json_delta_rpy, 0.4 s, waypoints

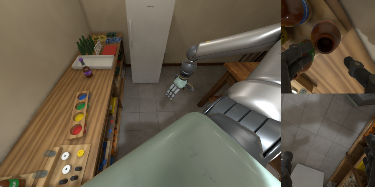R 361 -501 1098, 0 -1 -100, 0 100 -1, 126, tips 0 -75 145, 23 74 147, 0 74 147, -23 74 147. L 478 709 1052, 0 -1 -100, 94 34 0, 57, tips 0 38 145, 23 -37 147, 0 -37 147, -23 -103 129. Base. Camera 118 -38 1659, 52 -32 -79, -52 -85 0

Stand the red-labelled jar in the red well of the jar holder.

{"right": {"position": {"x": -0.1, "y": -0.1, "z": -0.1}, "rotation": {"roll": 0.1, "pitch": 0.0, "yaw": 0.0}}, "left": {"position": {"x": -0.6, "y": 7.0, "z": -6.0}, "rotation": {"roll": 0.5, "pitch": -0.2, "yaw": 0.8}, "grip": 0.46, "thumb": {"thumb_x": 0.0, "thumb_y": 0.9, "thumb_z": 0.2}, "index": {"index_x": 0.0, "index_y": 0.2, "index_z": -0.1}, "middle": {"middle_x": 0.0, "middle_y": 0.2, "middle_z": -0.1}, "ring": {"ring_x": 0.0, "ring_y": 0.9, "ring_z": 0.1}}}
